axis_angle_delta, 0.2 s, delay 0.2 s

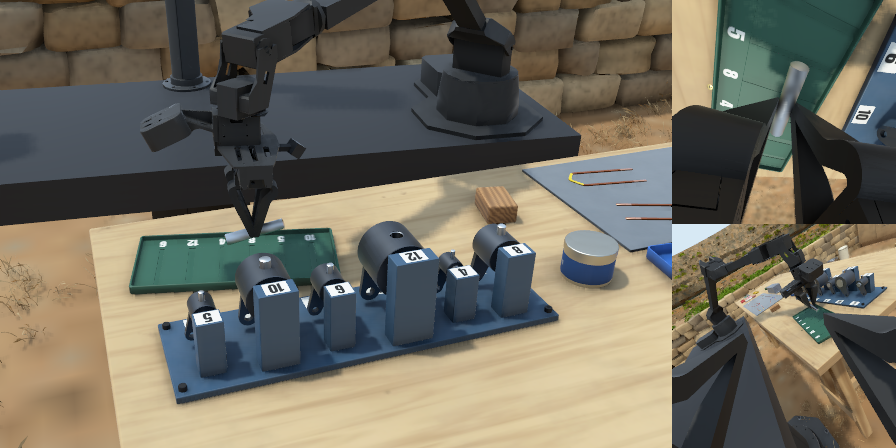R 262 -272 197, 36 93 -8, 91 -36 -20, 66. L 440 39 56, 5 -4 -100, 100 -3 5, 12. Camera 1215 -41 480, -86 20 -48, 22 97 1

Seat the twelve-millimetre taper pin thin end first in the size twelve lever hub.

right position: 0.0 0.0 0.0
left position: 0.3 2.7 0.2; rotation: 0.04 0.14 -0.99 38.4; gripper: 0.2
